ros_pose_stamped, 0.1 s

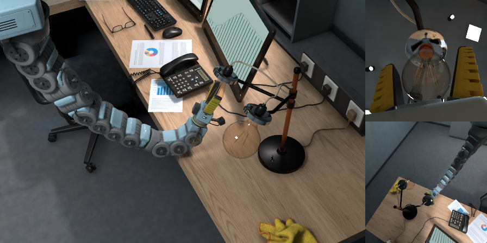R 696 -178 286, 49 1 87, 46 85 -27, 89. Base. Camera 57 -1334 1541, 27 62 -73, 91 -42 -3
pose: {position: {x: 0.6964, y: -0.1784, z: 0.2863}, orientation: {x: -0.073, y: 0.243, z: -0.268, w: 0.929}}
gripper: {position: 0.0894}
base: {forward: 0.0000, left: 0.0000, turn_left: 0.000}

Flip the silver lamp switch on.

pose: {position: {x: 0.6960, y: -0.1704, z: 0.2701}, orientation: {x: -0.079, y: 0.255, z: -0.259, w: 0.928}}
base: {forward: -0.0001, left: -0.0001, turn_left: 0.000}
